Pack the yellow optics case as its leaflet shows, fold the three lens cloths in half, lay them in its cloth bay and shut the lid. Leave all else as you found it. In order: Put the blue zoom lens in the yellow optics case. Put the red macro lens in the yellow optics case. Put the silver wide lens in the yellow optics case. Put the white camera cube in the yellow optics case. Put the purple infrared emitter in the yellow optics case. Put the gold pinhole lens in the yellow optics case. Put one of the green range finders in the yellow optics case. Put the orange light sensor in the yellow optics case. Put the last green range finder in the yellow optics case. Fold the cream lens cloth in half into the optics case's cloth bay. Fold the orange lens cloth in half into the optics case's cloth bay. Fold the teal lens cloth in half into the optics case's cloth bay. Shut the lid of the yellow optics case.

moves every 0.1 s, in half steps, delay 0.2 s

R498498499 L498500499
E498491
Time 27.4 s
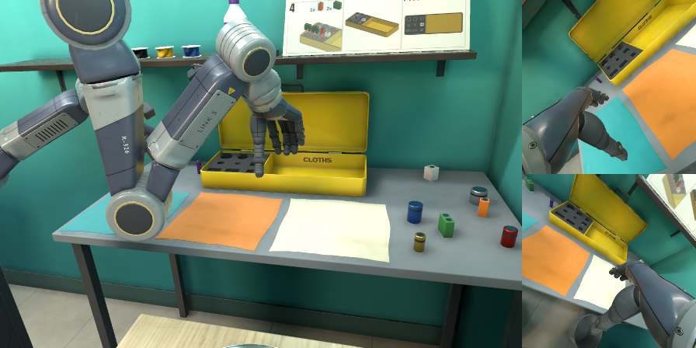C524 R502570416500600500537500593096t515488623i521606624m504606625r487607622l472604602e447576387 L429591467500600500463500407096t515512623i521394624m504394625r487393622l472396602e351576426

L498498499 E493469
E488448
E486440
E489454
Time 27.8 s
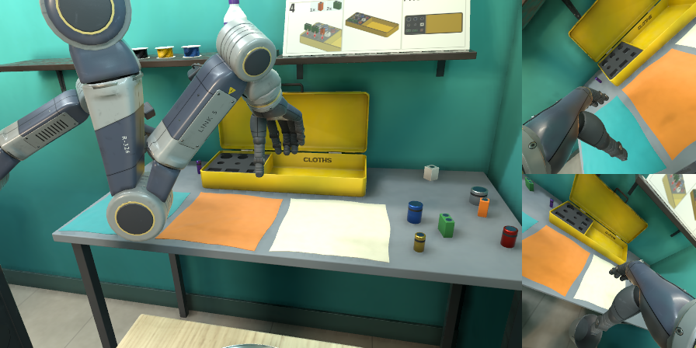C524 R502570416500600500537500593096t515488623i521606624m504606625r487607622l472604602e448576387 L429591467500600500463500407096t515512623i521394624m504394625r487393622l472396602e351576427

hold
hold
hold
hold
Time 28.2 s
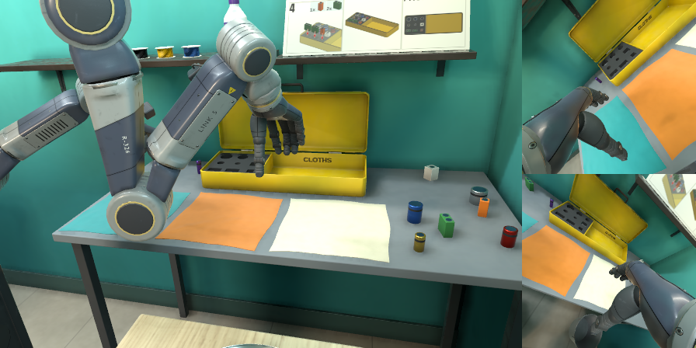C524 R502570416500600500537500593096t515488623i521606624m504606625r487607622l472604602e448576387 L429590467500600500463500407096t515512623i521394624m504394625r487393622l472396602e351576427

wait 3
B503496501
B509488504
B517477507
B525468510
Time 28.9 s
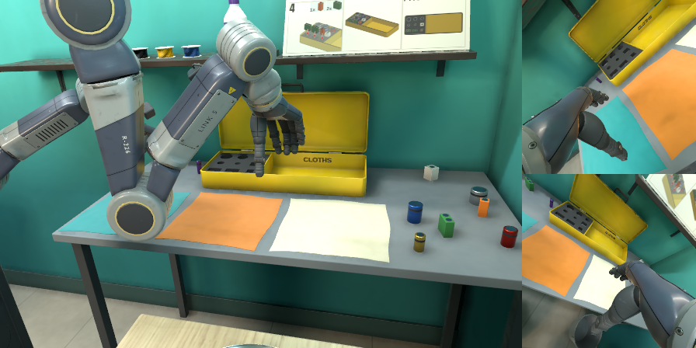C524 R503569416500600500537500593096t515488623i521606624m504606625r487607622l472604602e448576387 L429590467500600500463500407096t515512623i521394624m504394625r487393622l472396602e352576427

B531461513
R506504502 B534455515
B537452515
B538452516
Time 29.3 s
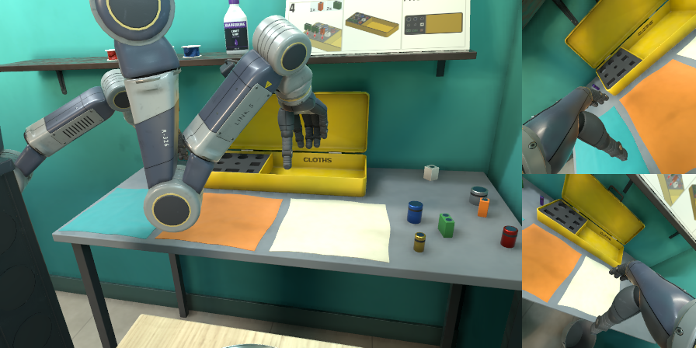C524 R518569424500600500534500594096t515488623i521606624m504606625r487607622l472604602e464576394 L443590473500600500466500406096t515512623i521394624m504394625r487393622l472396602e366576430

B536453515
B533456514
B530462513
B524469510
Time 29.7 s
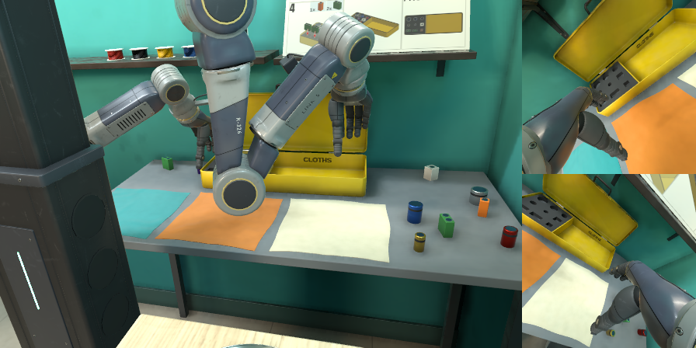C524 R542570438500600500529500596096t515488623i521606624m504606625r487607622l472604602e490576405 L465591483500600500471500404096t515512623i521394624m504394625r487393622l472396602e390576437

B517478507
B509488504
hold
hold
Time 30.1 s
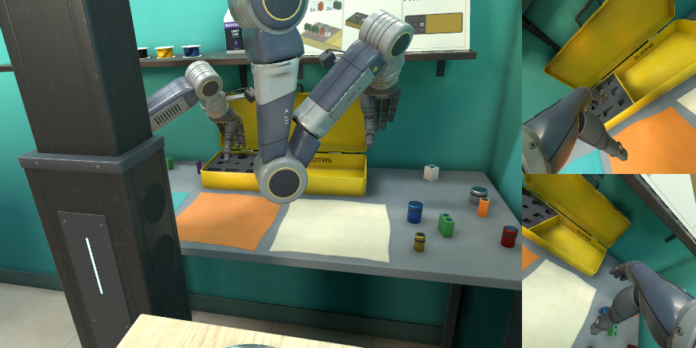C524 R558570448499600500526501597096t515488623i521606624m504606625r487607622l472604602e506576413 L479591491500600500474500403096t515512623i521394624m504394625r487393622l472396602e405576442

hold
hold
hold
R500500500 L500500500 E507507
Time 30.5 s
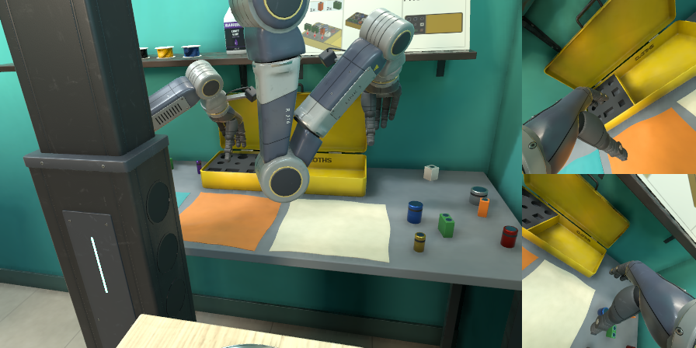C524 R557569448500600500526500597096t515488623i521606624m504606625r487607622l472604602e507576414 L479590491500600500474500403096t515512623i521394624m504394625r487393622l472396602e406576442

E526528
E549554
E564571
E559565
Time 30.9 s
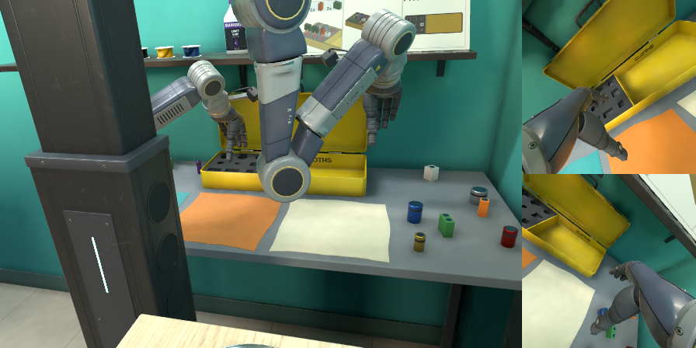C524 R558570448500600500526500597096t515488623i521606624m504606625r487607622l472604602e507576414 L479591491500600500474500403096t515512623i521394624m504394625r487393622l472396602e406576442

E538542
hold
hold
hold
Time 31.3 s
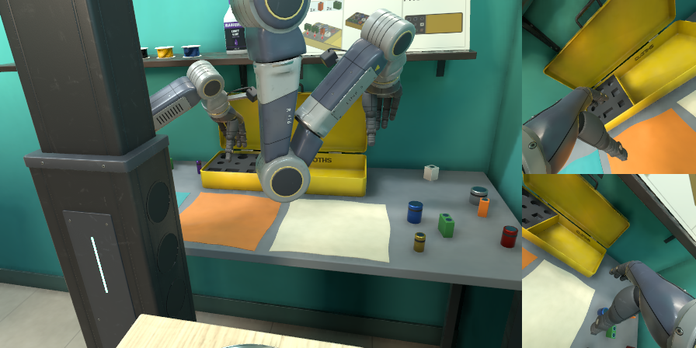C524 R558570448500600500526500597096t515488623i521606624m504606625r487607622l472604602e507576414 L479591491500600500474500403096t515512623i521394624m504394625r487393622l472396602e406576442

hold
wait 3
Rr500497501
Ri501500500m501500500r500476499l501488505
Ri502500500m502500500r501442481l504457504
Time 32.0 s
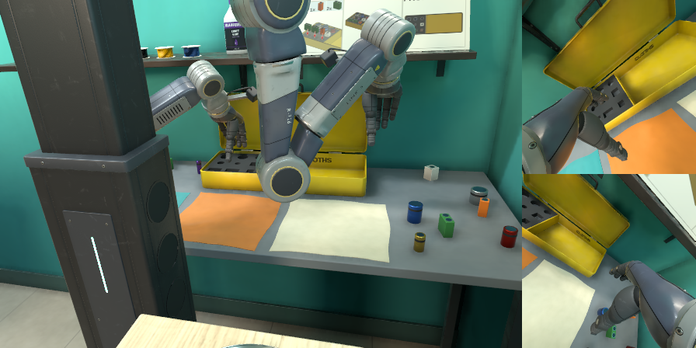C524 R558570448500600500526500597096t515488623i521606624m504606625r487607622l472604602e507576414 L479591491500600500474500403096t515512623i521394624m504394625r487393622l472396602e406576442

Ri502500500r502441455l507438480
Rr502465451l505452456
Rr501491470l502481458
Rl501499479
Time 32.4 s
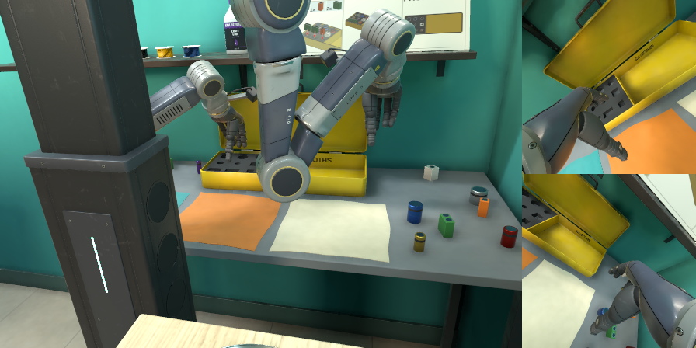C524 R558570448500600500526500597096t515488623i523605624m506606625r489542589l478546594e507576414 L479591491500600500474500403096t515512623i521394624m504394625r487393622l472396602e406576442

Rr501500498
R499500498t500501500m500499500r501500498l501500498 L496500500
R503504498r500500498l500500498 L487500505
R505510497500502500500i500497501r500501496l500500498 L476500511500502500500
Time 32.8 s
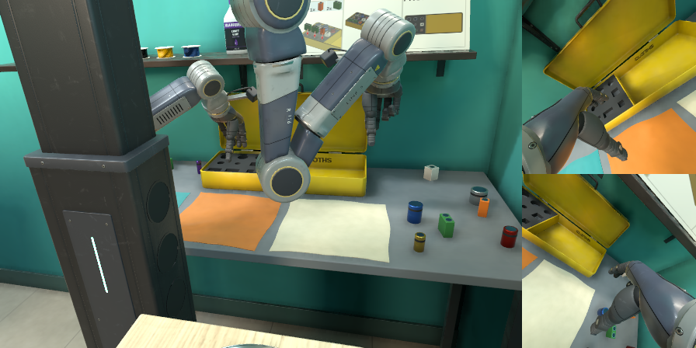C524 R558570448500600500526500597096t515488623i523606624m506606625r490540570l479539562e507576414 L479591491500600500474500403096t515512623i521394624m504394625r487393622l472396602e406576442

R510516497502504499500t500502501i500498501m500498500 L461502520500504500500
R517522497502506499500t500504501i500496501m500496500 L445504529500506500500
R521526497502508499500t500508502i500496501m500498500r500500499l500500499 L433504535500508500500
R523530496502508499500t500503501i501501500 L426504539500508500500
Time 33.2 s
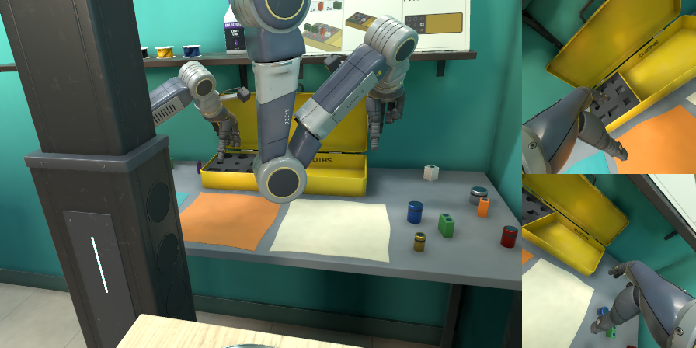C524 R560573448500600500528500596096t515490624i523604625m506604625r490540566l479539560e505576413 L473591495500600500472500404096t515512623i521394624m504394625r487393622l472396602e403576440

R523534496503508498500t500502500i501501499m500496500 L422504541502506499500
R525534495503508498500t500503500i501501499m500495500 L420504542502506499500
R525532495502508499500i500500499m500495500 L420506542500508500500
R526532497501508497500t500503499i500497498m501495500 L422506541500508500500
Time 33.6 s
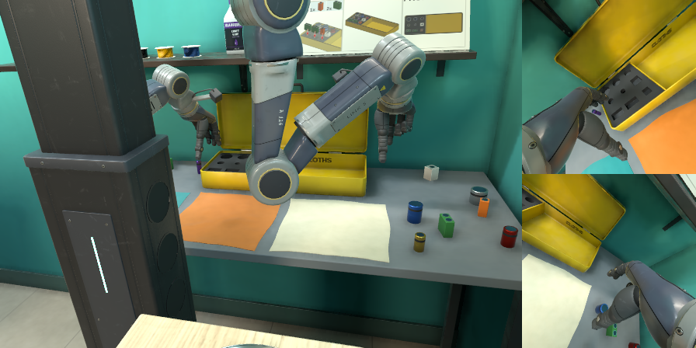C524 R566580448500600502534498594089t515495625i524598627m506600625r490540566l479539559e502576412 L456592504500600500466500406096t515512623i521394624m504394625r487393622l472396602e396575432

R526532497503508496500t500503499i500498498m501495500 L422504541500508500500
R526532497503508498500t500503500i500502499m500495500 L422504541500508500500
R525534495503508498500t500504501i500506500m500498500 L422506541501508502500
R525534495502508499500t500513501i500496500m500494500r500500498l500501499 L422506541501508502500
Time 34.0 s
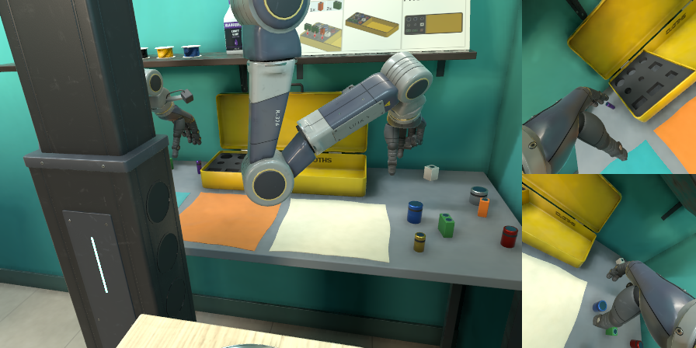C524 R572587447502600504539496592079t515500624i523593626m507594625r490540566l479539559e500576411 L439593514500600499461500408096t515512623i521394624m504394625r487393622l472396602e396575427

R526532497502508499500t500504500i500497499m500495500r500500501l500501500 L422504541500508500500
R526532497503508496500i500492499m500495500r500500501l500500501 L422504541500508500500
R526532497503508496500t500497499i500496500m500499500 L423506543502508499500
R523530496502508499500t500508500i500498501m500495500r500500499l501500499 L424506540502506499500
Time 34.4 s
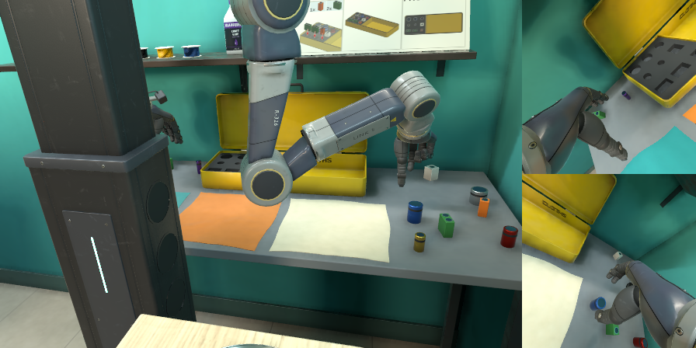C524 R578595447502600505545494589068t515508625i524593626m506588625r490540566l478539559e499576411 L422595523500600499455500411096t515512623i521394624m504394625r487393622l472396602e402576431

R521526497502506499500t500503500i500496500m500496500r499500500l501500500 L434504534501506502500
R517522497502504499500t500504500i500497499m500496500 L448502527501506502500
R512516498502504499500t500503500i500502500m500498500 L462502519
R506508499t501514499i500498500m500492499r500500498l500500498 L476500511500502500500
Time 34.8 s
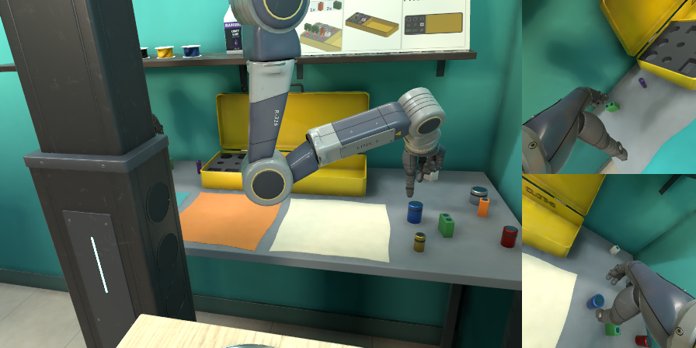C524 R583602447503600506549493587060t515510625i523587626m506584625r490540566l479539559e499576411 L407596532500600500450500413096t515512623i521394624m504394625r487393622l472396602e407576442

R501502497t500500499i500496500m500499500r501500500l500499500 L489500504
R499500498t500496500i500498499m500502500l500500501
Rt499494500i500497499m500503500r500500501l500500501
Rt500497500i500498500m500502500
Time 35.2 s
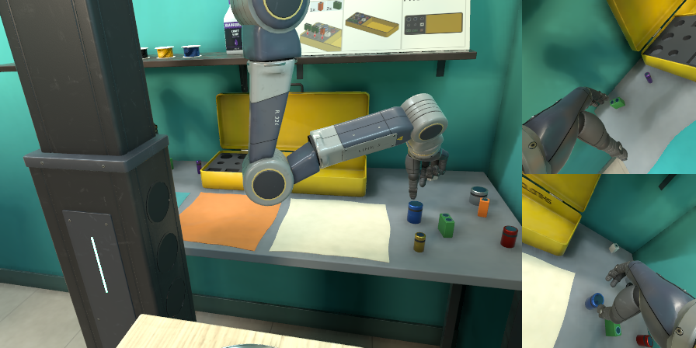C524 R585604447504600507551492586051t515516624i523584626m506579625r490540565l479539559e500576411 L402596535501600500449500414096t515512623i521394624m504394625r487393622l472396602e408575447

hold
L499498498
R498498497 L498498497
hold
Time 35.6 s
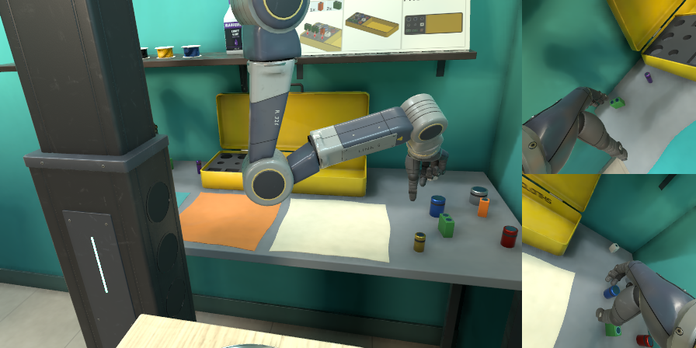C524 R585604447504600507551492586056t515511624i523582625m506582625r490540566l478539560e500576411 L402596535500600500449500414096t515512623i521394624m504394625r487393622l472396602e408575447

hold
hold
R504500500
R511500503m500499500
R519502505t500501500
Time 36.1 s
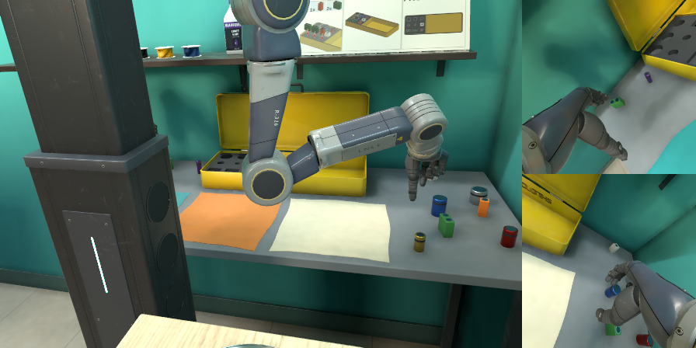C524 R585604446504600507551492586056t515511624i523582625m506582625r490540566l478539560e500576411 L402596534500600500449500414096t515512623i521394624m504394625r487393622l472396602e408575447

R528504509
R536506512i500499500
R541508512i501500500
R542508513t500505500i500498500m500498500r500500499l501500499
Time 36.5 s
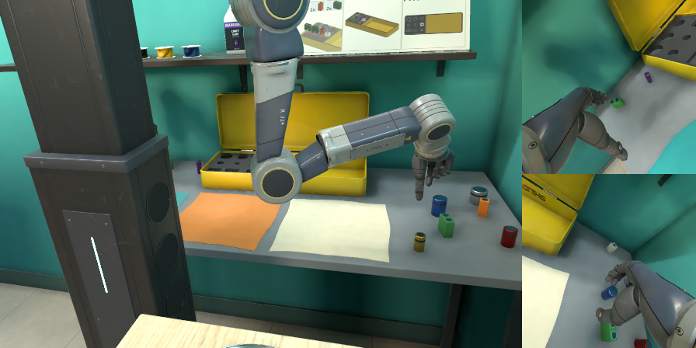C524 R590605448504600507551492586055t515512624i523582625m506582625r490540566l478539560e504576413 L402596534500600500449500414096t515512623i521394624m504394625r487393622l472396602e408575447

R541508512t500502500i500498500r500501500l501500500
R533516509t500505500i500497500m500497500
R522524506501502497500t499500500m500499500r500500501
R511528503t500504500i500498500m500498500r500500499
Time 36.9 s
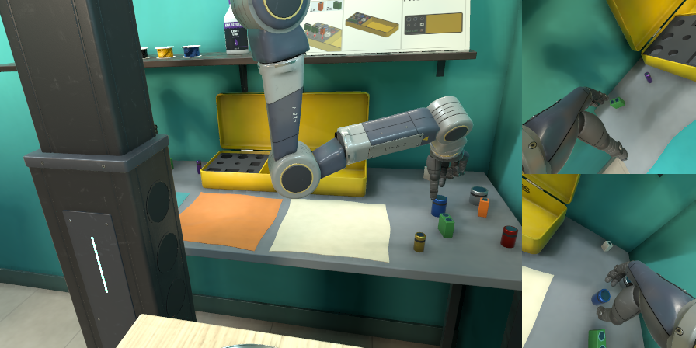C524 R599607451503600507550492586051t515515624i524580625m506580625r490540566l479539559e512575416 L402596534500600500449500414096t515512623i521394624m504394625r487393622l472396602e408575447

R502528499t500501500i500499500m500499500r500499500
R499522498t500499500
R499514498
hold
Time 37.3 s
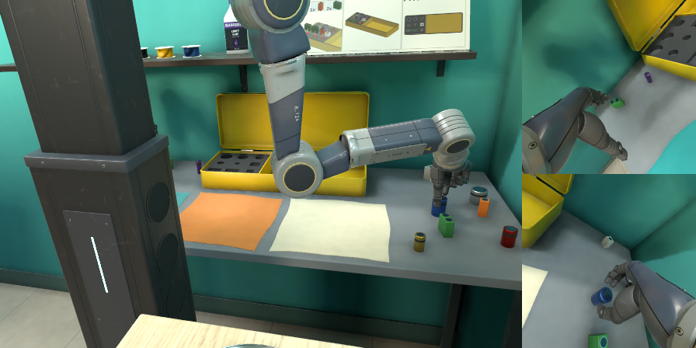C524 R601614452504600507551492586046t515517624i524578625m506578625r490540566l479539560e514575417 L402596534500600500449500414096t515512623i521394624m504394625r487393622l472396602e408575447

Rr500501500
R499500498
hold
Rt500504500i500496500m500496500
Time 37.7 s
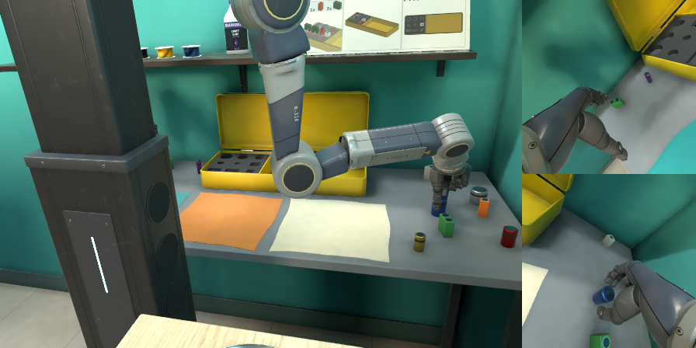C524 R601615452505600507551492586048t515516624i524578625m506578625r490540566l479539560e513575417 L402596534500600500449500414096t515512623i521394624m504394625r487393622l472396602e408575447

Rt500505500i500495500m500495500
Ri500495500m500495500
Rt500504500i500495500m500495500
Rt500503500i500495500m500495500
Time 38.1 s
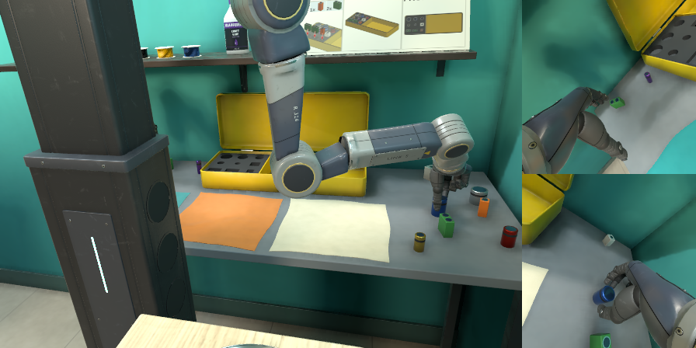C524 R601615452505600507551492586040t515519624i524574625m506574625r490540566l479539560e513575417 L402596534500600500449500414096t515512623i521394624m504394625r487393622l472396602e408575447

Rt500504500i500495500m500495500
Rt500504500i500495500m500495500
Rt500504500i500495500m500495500
Rt500504500i500494500m500499500
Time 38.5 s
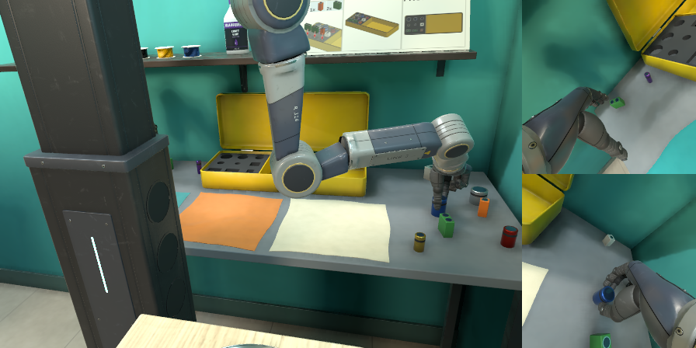C524 R601615452505600507551492586030t515523624i524568625m506568625r490540566l479539560e513575417 L402596534500600500449500414096t515512623i521394624m504394625r487393622l472396602e408575447

Rt500503499i500498499m500498499
Rt501510498i499496498m500495498r500500498l500501498
Rt502515496i499494498m500493497r500500497l500500497
Rt501512497i499495499m500495498r500500497l501500497
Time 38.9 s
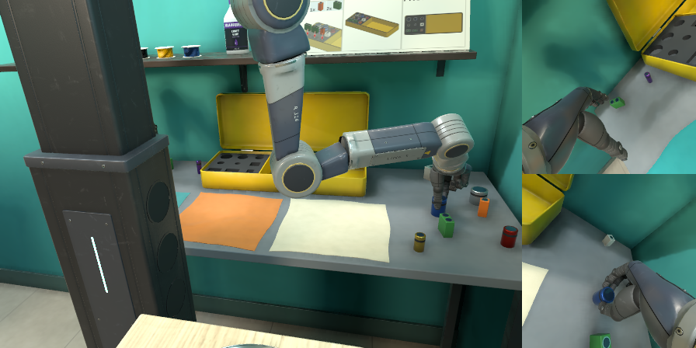C524 R601615452505600507551492586027t515524624i524565626m506566625r490540566l479539560e513575417 L402596534500600500449500414096t515512623i521394624m504394625r487393622l472396602e408575447

Rt501512497i499494498m500494498r500500497l501500497
Rr500500497
Rr500500497l500500498
Ri499494499r500500497l500500498
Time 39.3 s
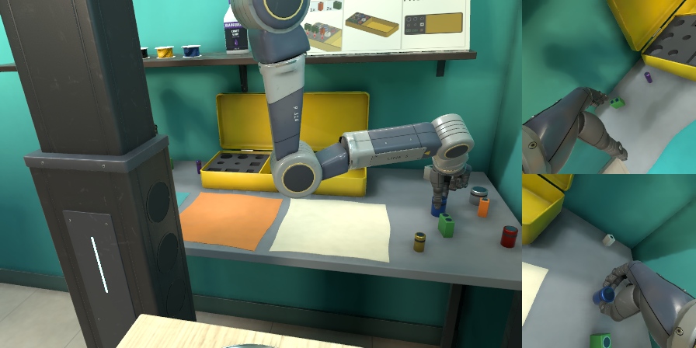C524 R601615452505600507551492586025t515526624i524565625m507566625r490540562l479539556e513575417 L402596534500600500449500414096t515512623i521394624m504394625r487393622l472396602e408575447

hold
Rr500501497l500501498
R499496498
R499486498
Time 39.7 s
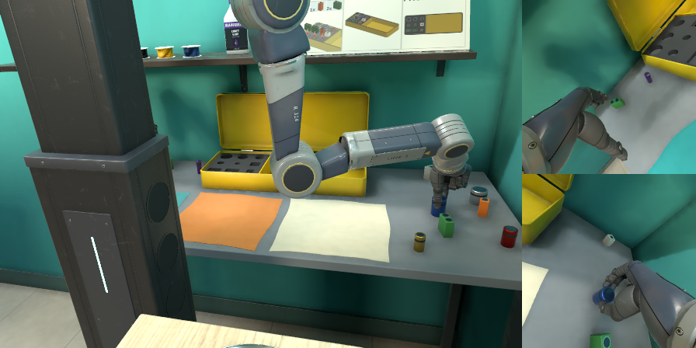C524 R601615452505600507551492586025t515526624i524565625m507566625r490540559l479540553e513575417 L402596534500600500449500414096t515512623i521394624m504394625r487393622l472396602e408575447

R499474498r499501499l500501499
R498456501
R495444503
R481442511500498500500r500501499l500501499
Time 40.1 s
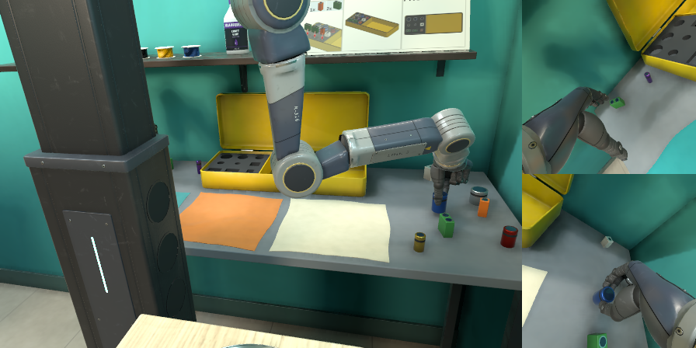C524 R601611452504600507551492586025t515526624i524565625m507566625r490541557l478541552e514575417 L402596534500600500449500414096t515512623i521394624m504394625r487393622l472396602e408575447

R463448521501496502500t501513497i499493498m499493498
R442464532499496503500t501515497i499492498m499492498r500501499
R428480543498494501500t502517496i499491498m499492497
R421490547500494500500m500492497
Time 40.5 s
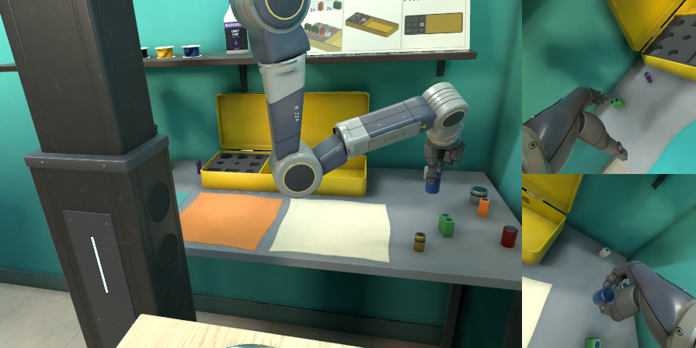C524 R596599456504600507550492586025t515526624i524565625m506566625r490542556l478542551e513575417 L402596534500600500449500414096t515512623i521394624m504394625r487393622l472396602e408575447

R419492548501494502500
R419494548501494502500
R419494548500492500500
R418496546500492500500
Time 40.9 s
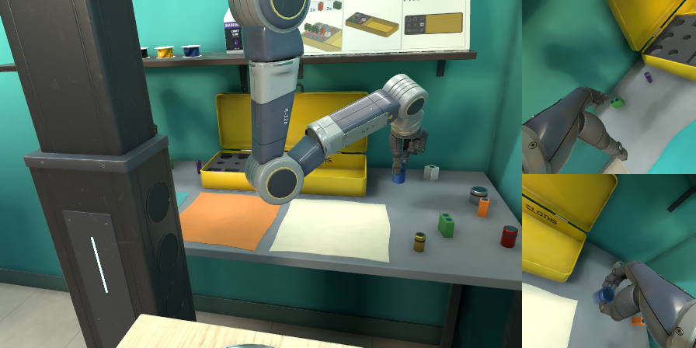C524 R578597466503600507546493589025t515526624i524565626m506565625r490543556l478542551e503576412 L402596534500600500449500414096t515512623i521394624m504394625r487393622l472396602e408575447

R417498544503492501500
R417498544503492501500
R417498544500492500500
R419498543500492500500
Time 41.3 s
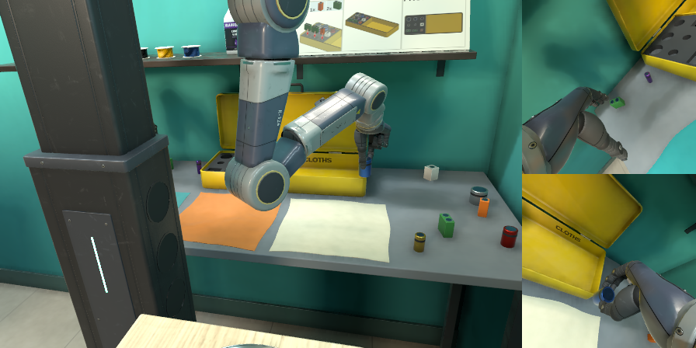C524 R560597477503600507540492591025t515526624i524565626m506565625r490543556l478542551e495575404 L402596534500600500449500414096t515512623i521394624m504394625r487393622l472396602e408575447

R419500543501492502500
R417500544501492502500
R417498544500492500500
R417498544500492500500
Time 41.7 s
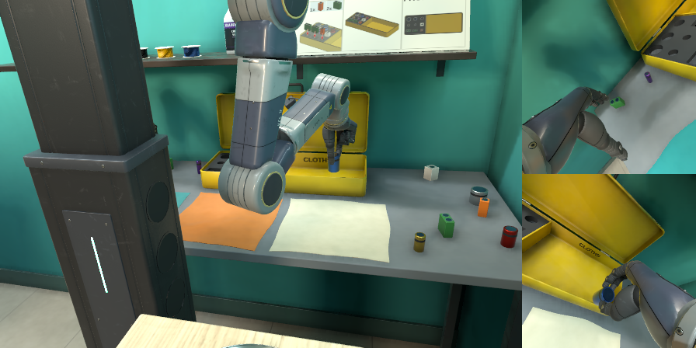C524 R542597487502600507535492593025t515526624i524565626m506565625r490543556l478542551e494574398 L402596534500600500449500414096t515512623i521394624m504394625r487393622l472396602e408575447

R417498544500490500500
R419498543501490502500
R419498543503492501500
R419500543502492499500t501514497i498493498m500494498
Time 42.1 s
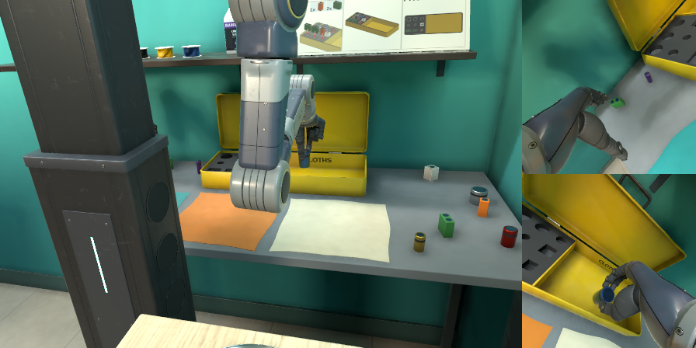C524 R523597498502600507528493596025t515526624i524565626m506565625r490543556l478542551e497574398 L402596534500600500449500414096t515512623i521394624m504394625r487393622l472396602e408575447

R419500548500492500500t501513497i498494498
R424500552498494501500t501512497m500495498
R428500556498496501500t501514497i499493498m500494498
R430502560501496502500t501516496i499492498
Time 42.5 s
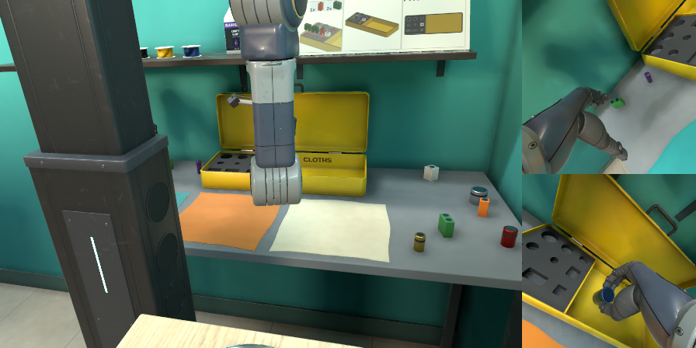C524 R505597508502600507523493597025t515525624i524565626m506565625r490543556l478542551e504576405 L402596534500600500449500414096t515512623i521394624m504394625r487393622l472396602e408575447

R429502562501494502500t501517495m500492497e532490585
R432502563
R441502563498496501500i499491497
R453504559
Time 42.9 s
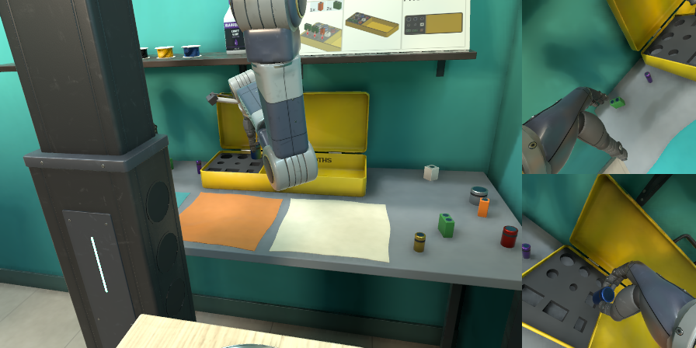C524 R489598523501600507520493598025t515526624i524565626m507566625r490543556l478542551e511575422 L402596534500600500449500414096t515512623i521394624m504394625r487393622l472396602e408575447

R469504552
R483504539
R491502525
R497500511
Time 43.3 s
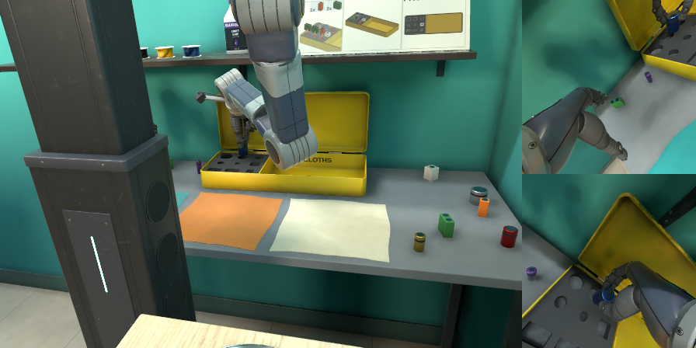C524 R480599535501600505518494598025t515526624i524565625m507566625r490543556l478542551e513570439 L402596534500600500449500414096t515512623i521394624m504394625r487393622l472396602e408575447

hold
hold
hold
hold
hold
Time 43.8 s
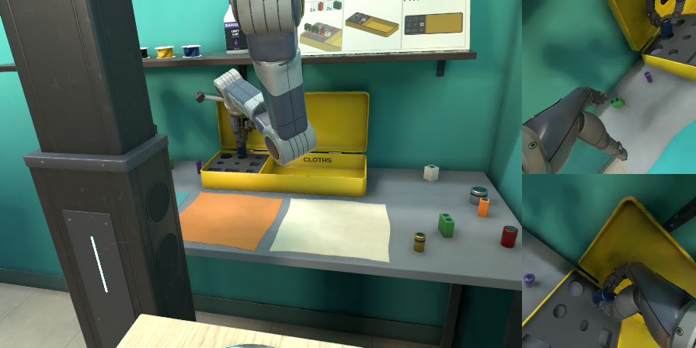C524 R479600538501600506518494598025t515526624i524565625m507566625r490543556l478542551e513569442 L402596534501600500449500414096t515512623i521394624m504394625r487393622l472396602e408575447

R503500498
hold
R501498497
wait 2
Rt503517496i498492498m499492497
R502500499
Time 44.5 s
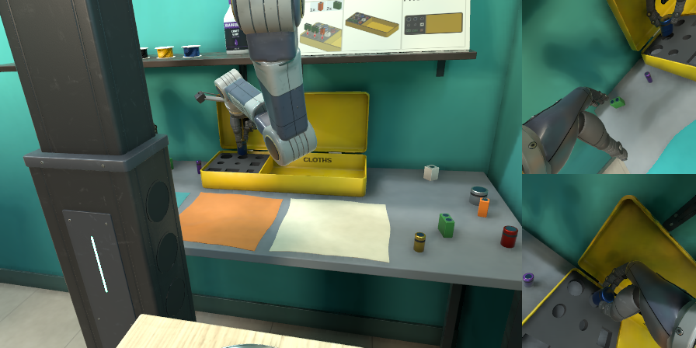C524 R480600538501600506518494598025t515526624i524565625m507566625r490543556l478542551e513569442 L402596534501600500449500414096t515512623i521394624m504394625r487393622l472396602e408575447

R502502499
R502504499
R503506498
R503508498
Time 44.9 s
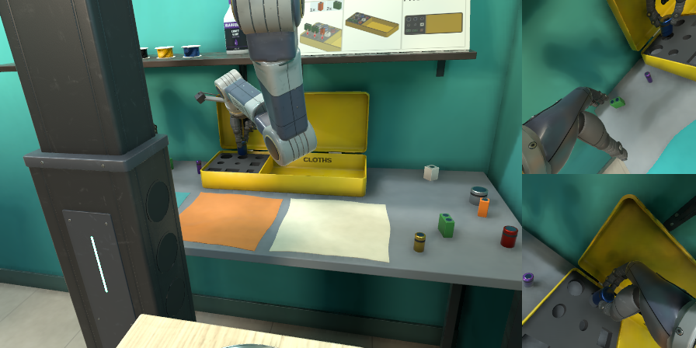C524 R480600538501600506518494598025t516526624i523565626m506565625r490543556l478542551e513569442 L402596534501600500449500414096t515512623i521394624m504394625r487393622l472396602e408575447

R501510497
R501510497
R499508498
R499508498t501517495
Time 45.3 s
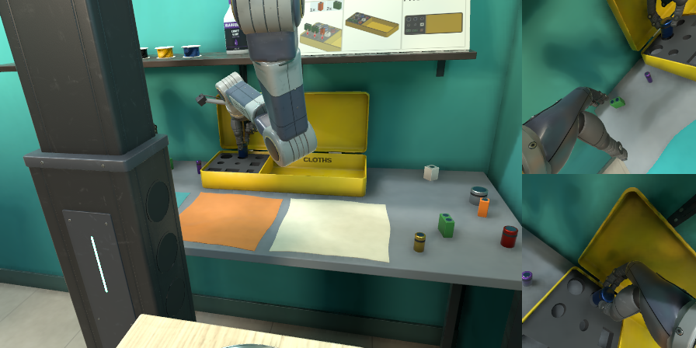C524 R480602538501600506518494598025t516526624i523565626m506565625r490543556l478542551e513569441 L402596534501600500449500414096t515512623i521394624m504394625r487393622l472396602e408575447

R501510497
R502512499t500515496i499492498m500493498
R502510499
R501508497m500493497
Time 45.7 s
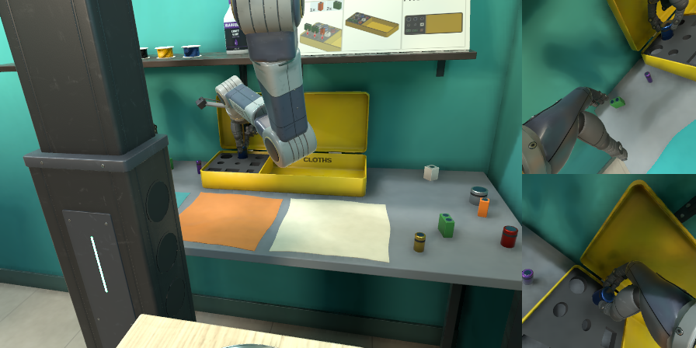C524 R480604538501600506518494598025t516526624i523565626m506565625r490543556l478542551e513570441 L402596534501600500449500414096t515512623i521394624m504394625r487393622l472396602e408575447

R501508497
R502506499
R502504499
R501504497
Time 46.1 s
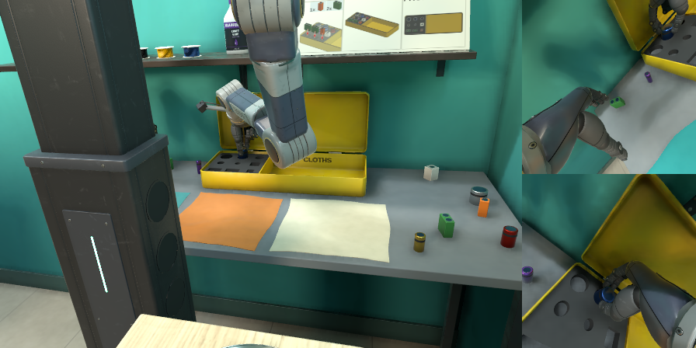C524 R480607538500600506518494598025t515526624i524565626m506566625r490543556l478542551e512570440 L402596534501600500449500414096t515512623i521394624m504394625r487393622l472396602e408575447

hold
Rt501516495i499491497m500492497
Rt501516496
hold
